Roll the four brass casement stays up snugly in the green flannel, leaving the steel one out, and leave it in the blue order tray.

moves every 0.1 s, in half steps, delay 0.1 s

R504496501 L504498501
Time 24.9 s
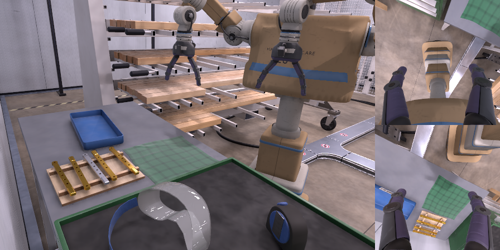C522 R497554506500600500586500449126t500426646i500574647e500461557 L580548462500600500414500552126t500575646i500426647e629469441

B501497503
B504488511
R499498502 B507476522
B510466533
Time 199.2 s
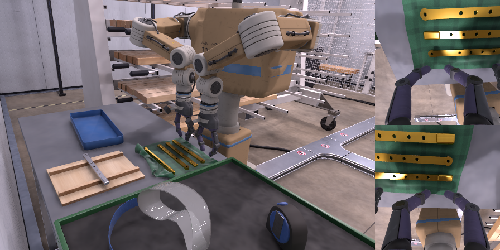C522 R501606484504600503443500582028t500478646i500522647e460512509 L522606454504600503443500582028t500523646i500478646e544506416

R502526501 L502526501
R502524504 L503524502
R505514506502500497500 L505512506502500497500
R510502510505500493500 L512502511505500493500
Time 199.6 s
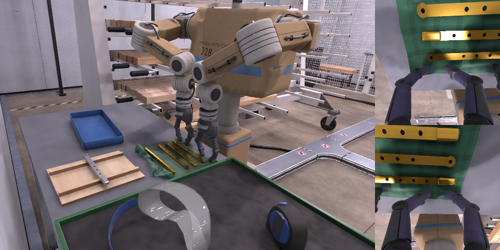C522 R501611484505600504443500582027t500478645i500522646e460515509 L522611454505600504443500582027t500522646i500478646e544510417

R515502513506500492500 L514502512506500492500t500499500i500502500
R515502513506500492500t500499501 L516502511506500492500t500495499i500507499
R515502513506500492500 L518502512506500492500i500508498
R515498513506500492500 L518498512505500493500i500506499
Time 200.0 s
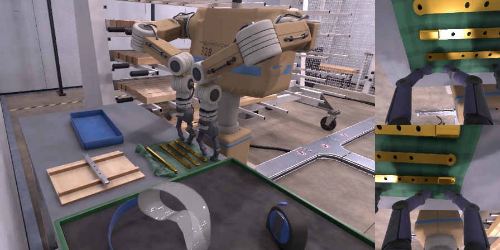C522 R504611486510599507443500582026t500478645i500521646e460516510 L524611456510599507443500582021t500519645i500482645e544510417

R509482508502500497500 L510482507i500502500
R501462506499500502500t500499501i500501501 L500460500499498502500t500500501i500499501
R487448508497500505500 L487448494496486502500t500505501i500492502
R475444512495500507500t500501500 L475446490495472504500t500505501i500493502
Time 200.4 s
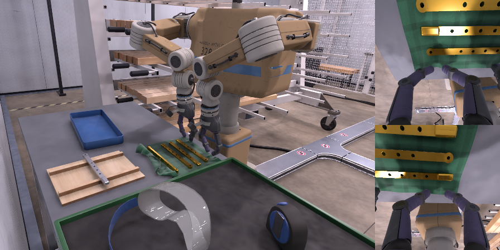C522 R504604487510599507443500582029t500477647i500523647e458512511 L524604456510599508439500580018t500518645i500484645e545506415

R461452517494500508500t500501499i500499499e475442515 L466458486497456505500
R455464523497500508500e473444518 L460472484498446503500t500501501i500498501
R453472526497500508500e469458524 L456478482499440502500
R455474527495500507500e467476531 L456480482501440503500i500501500
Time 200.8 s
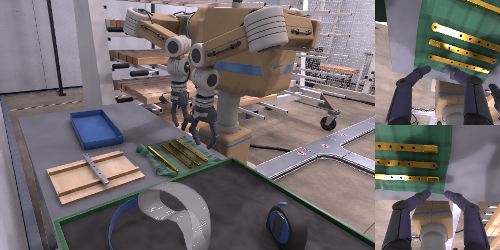C522 R494596491505600503444500583027t500478646i500522646e452501515 L516597452505600509414499551027t500522646i500479647e547502414

R457476524495500507500e467478531 L454482485501442503500t500499500
R461478522498500506500 L455486488501442503500
R463482518499500504500 L451492490502440501500
R467484513 L449498494502440501500t500498499i500502499
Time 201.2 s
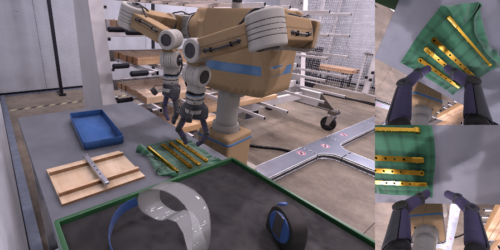C522 R485591496501600500444500583027t500478646i500522646e446497521 L505595449499599511400498508025t500521646i500480647e546503415

R469488510499500502500 L445502496502440501500t500499500i500501500
R472490510 L442504499502442501500t500499500i500502500
R475490507 L444506500503444499500i500500501
R477490506 L447506500503446499500
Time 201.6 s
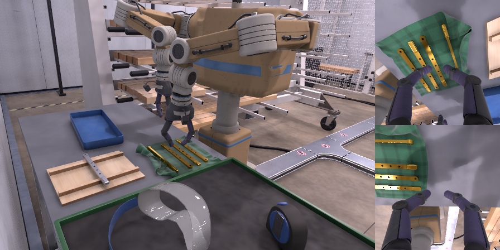C522 R478589497500600500444500583027t500478646i500522646e441495526 L492596448495599511406499465022t500520646i500481647e541507419

R479492505 L456504501502454501500
R488496504 L470504501502466501500
R496496502 L486500500502482501500i500500499
L497498501
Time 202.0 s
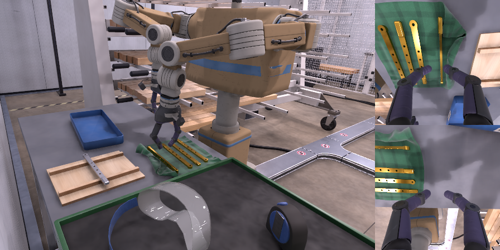C522 R475589498500600500444500583027t500478646i500522646e440494528 L485597448493599511419501442023t500520646i500480647e538509423

R502498501
hold
hold
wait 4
L498514499t500498499i500502499
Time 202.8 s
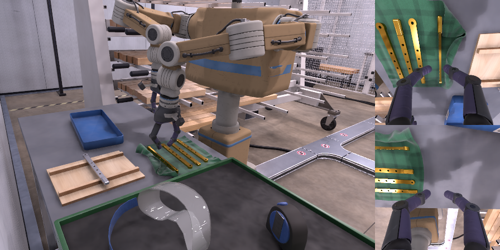C522 R475589498500600500444500583027t500478646i500522646e440494529 L484597448492599511419500441023t500520646i500481646e538509423

L493530495t500494498i500508498
L493538495499502502500t500498500i500502500
L497540498t500494498i500509497
L500536500t500502501i500498501
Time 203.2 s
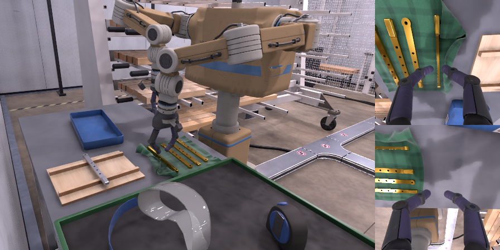C522 R475589498500600500444500583027t500478646i500522646e440494529 L483603447492599511419500442014t500516645i500485645e537513425

L502528501t500497499i500505499
L503514502t500503501i500496502
L504502501500500500500t500497499i500504499
Lt500502501i500497501
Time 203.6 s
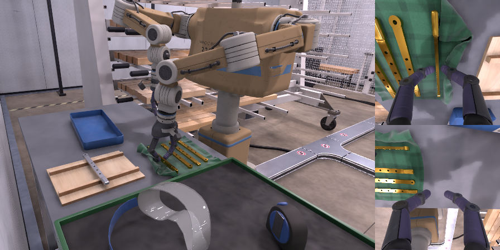C522 R475589498500600500444500583027t500478646i500522646e440494529 L483610447492599511418500442011t500515645i500487645e536517427

Lt500498501i500502501
Lt500498501i500502501
Lt500496501i500503501
Lt500496500i500504500
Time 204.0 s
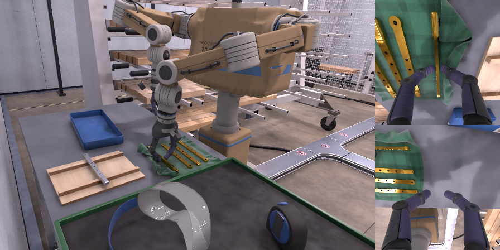C522 R475589498500600500444500583027t500478646i500522646e440494529 L483610447492599511418500442009t500513646i500487647e536517427

L502498501t500498500i500499500
Lt500494497i500509496
Lt500489495i500518492
Lt500485493i500524489
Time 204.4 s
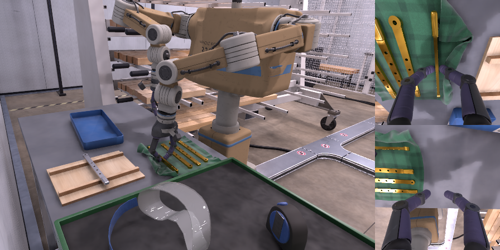C522 R475589498500600500444500583027t500478646i500522646e440494529 L483610447492599511418500442005t500511646i500489646e536517427

Li500523489
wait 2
L504494501495500507500
L506492502490500515500
L507492505484500523500e522494472
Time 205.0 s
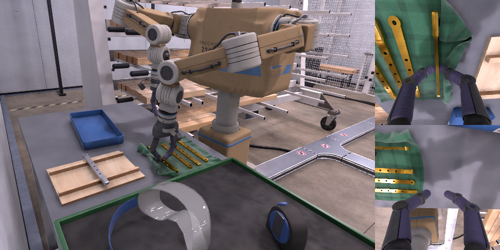C522 R475589498500600500444500583027t500478646i500522646e440494529 L483610447489599509418496442005t500511646i500489646e537517426

L508492506481500528500
L508492506478500531500
L507496507478500531500
L509498508478500531500
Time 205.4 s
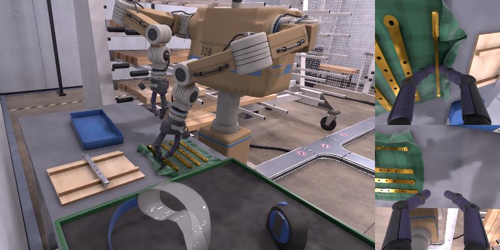C522 R475589498500600500444500583027t500478646i500522646e440494529 L483608447468594494422470445005t500511646i500489646e542517420

L509500508478502531500
L508500506480502532500
L508500506481500531500
L507498505483500525500
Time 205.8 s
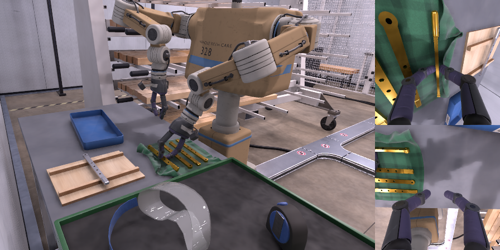C522 R475589498500600500444500583027t500478646i500522646e440494529 L484609448445581479433442453005t500511646i500489646e544523419

L505498506486500520500
L505498503492500512500
hold
L503502502
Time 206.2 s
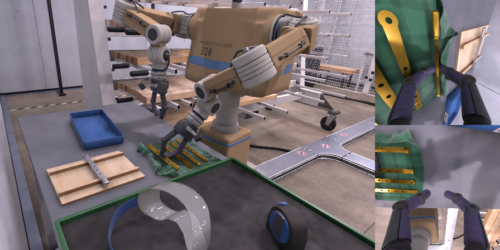C522 R475589498500600500444500583027t500478646i500522646e440494529 L485608449438574474439433457004t500511646i500490646e545525420

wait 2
L505504506
L507508507t500489495i500516493
L507506507t500496498i500505498
L504504505501502498500t500500499i500498500
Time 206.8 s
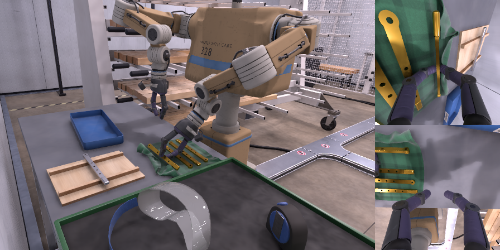C522 R475589498500600500444500583027t500478646i500522646e440494529 L485608449438574474439433457004t500513646i500492646e545526420

L502502501t500500499i500496500
L500500500499500497500t500498499i500498500
Lt500499500i500496500
L502498501502500497500t500503500i500492500
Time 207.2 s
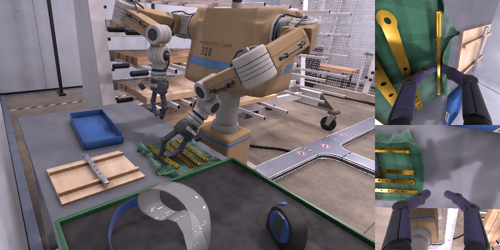C522 R475589498500600500444500583027t500478646i500522646e440494529 L485609449439575475437435457008t500515646i500490646e545525420

L503496502507500490500t500504500i500491500
L503494502510500485500t500505499i500490500
L503490502515500479500t500503500i500491501
L505484503518500474500t500501500i500496501e492466497
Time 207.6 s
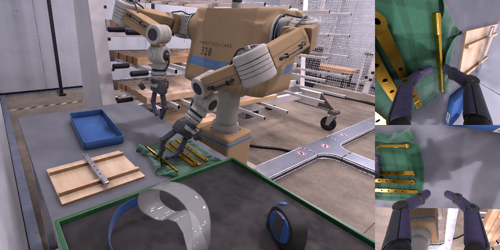C522 R475589498500600500444500583027t500478646i500522646e440494529 L485608449444580479433442454019t500518646i500483646e545524419

L507474505519500469500i500500501e491460496
L512466508520500468500i500502500e492460497
L525466517522500469500
L542470527520502470500
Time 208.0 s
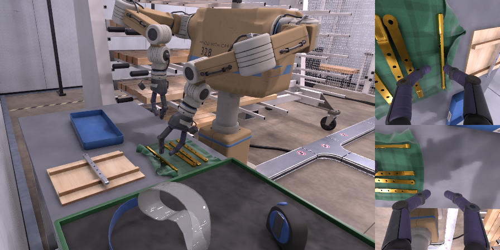C522 R475589498500600500444500583027t500478646i500522646e440494529 L488603451466594493422468446023t500520646i500480647e543514418

L553476532520502470500
L557478534519502469500
L548482529515502474500
L536486522512502482500
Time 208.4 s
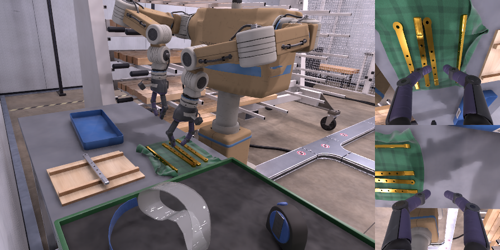C522 R475589498500600500444500583027t500478646i500522646e440494529 L499599458486599507417492445022t500520646i500480647e544512417

L523492513507500490500
hold
hold
hold
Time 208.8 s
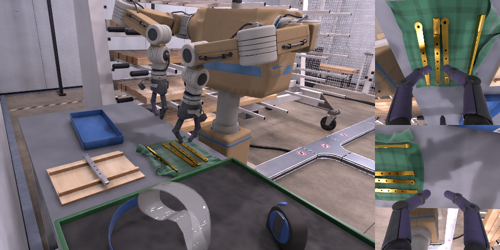C522 R475589498500600500444500583027t500478646i500522646e440494529 L503598460492599511417499444022t500520646i500480647e544511417

R500498490498512499500 L511496491
R496500481497528498500 L523492477
R496502471495540497500t500504499i500495499 L534488465500498500500
R495504465495548494500t500499500i500501500 L540486460
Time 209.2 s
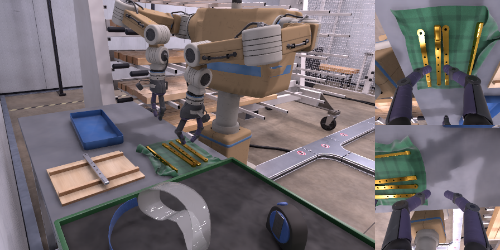C522 R474589493502600498460503592026t500478646i500521646e439496529 L507597456492599511417499444022t500520646i500480647e549511413

R493504461495554494500t500503499i500496499 L542486456500498500500
R492504458493556493500t500499501i500501501 L542486456
R497506454494556491500t500503499i500496499 L541486458501498498500
R501506450495556489500t500501501i500500501 L539486461
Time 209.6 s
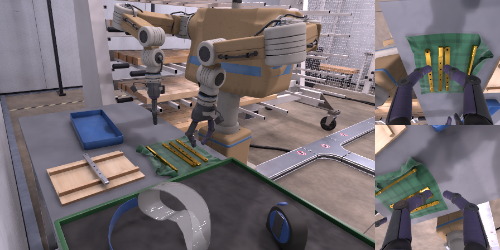C522 R472590485505600493496507600023t500479646i500519646e439499529 L515594447491599511418499443022t500520646i500480647e557509407

R506508441495554489500t500503499i500496499 L532488464498498499500
R511510435495554489500t500500501i500500501 L527488468
R517512429498554489500t500502499i500496499 L524490473
R521514424498554489500t500499501i500501501 L521492476
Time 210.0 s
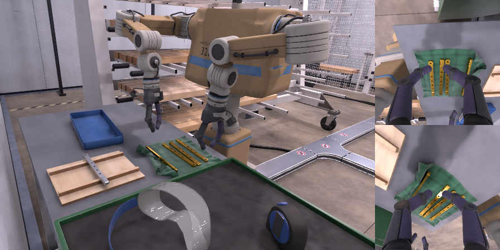C522 R474593471510599488537507592019t500481646i500517646e442505524 L521592439491599511419499442022t500520646i500480647e567507402

R524514419497554486500t500503499i500496499 L521492476
R523512424497552486500t500499501i500501501 L519492479e525490493
R519508440498542489500t500503499i500496499 L514492483e518486495
R513506456498532492500t500500501i500502501 L511492488e513496495
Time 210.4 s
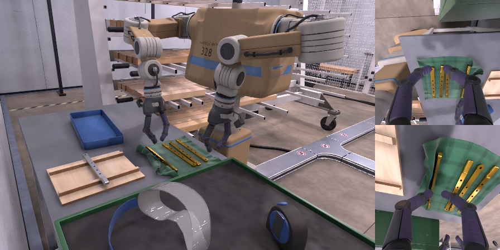C522 R479597454514598484571502571017t500482646i500516646e452511515 L526591433492599511419500442022t500520646i500480647e573506400

R508502478498516496500 L507494497e507502497
Ri500502501 Le502498501
hold
hold
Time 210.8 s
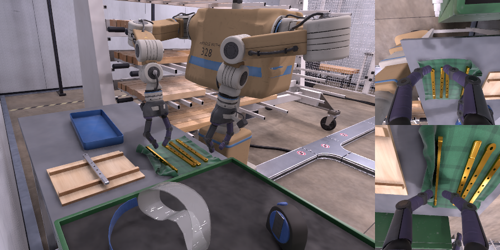C522 R481598449515597482578500563018t500483646i500517647e456513512 L527591432492599511419500442022t500520646i500480647e576505399

hold
R501498503
L499498502
hold
hold
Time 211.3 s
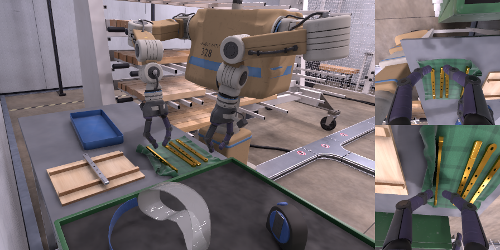C522 R481597449515597481578500563018t500483646i500517647e456513512 L527591432492599511419500442022t500520646i500480647e576505399

hold
R503516499500504500500t500501500i500499500
R505534496500506500500
R504538498e519522494
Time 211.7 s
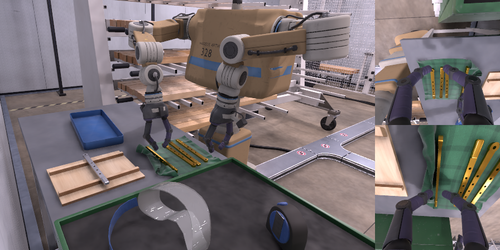C522 R481600448515597481579500562017t500483646i500517647e457514511 L526591432492599511419500442022t500520646i500480647e575505399

R502536501e516518494
R501534503
R502526504
R501512503
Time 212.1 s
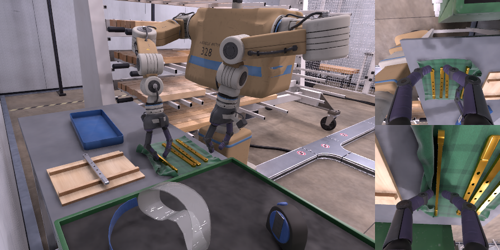C522 R481609448515597481579500561016t500484646i500516647e460519510 L526591432492599511419500442022t500520646i500480647e575504399

hold
R499498504
Rt500506500i500495500
hold
Rt500506500i500494500
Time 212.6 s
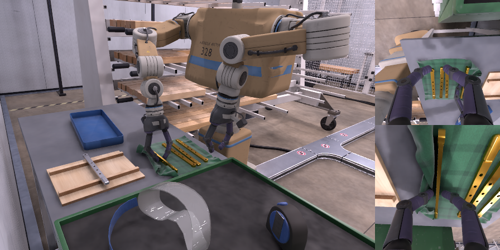C522 R481610448515597481579500561011t500486646i500514647e460520510 L526591432492599511419500442022t500520646i500480647e575504399

Rt500500499i500497500
Rt500507497i500490496
Rt500513494i500482491
Rt500518492i500476487
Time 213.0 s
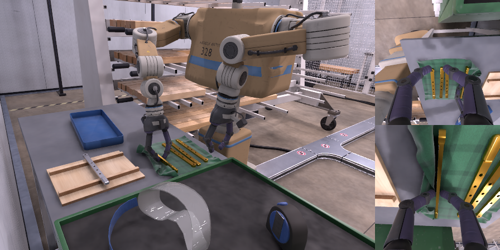C522 R481610448515597481579500561007t500488646i500512647e460520510 L526591432492599511419500442022t500520646i500480647e575504399

Ri500477488
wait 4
R499494504
hold
hold
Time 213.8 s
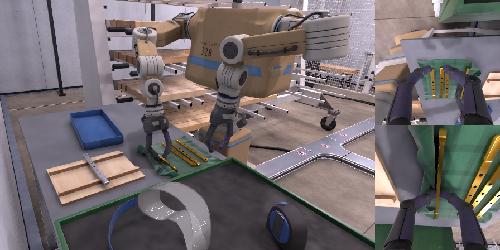C522 R481610448515597481579500561005t500490646i500511647e460520510 L526591432492599511419500442022t500520646i500480647e575504399

R501496506
hold
R501494506
R503476507
R505456511 L499498504
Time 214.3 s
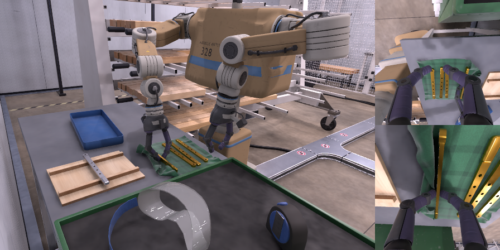C522 R481609448515597481579500561005t500490646i500511647e460520511 L526591432492599511419500442022t500520646i500480647e575504399

R503446524 L496498512
R494450540 L492500522
R480468564 L484504537
R468490582 L478508550
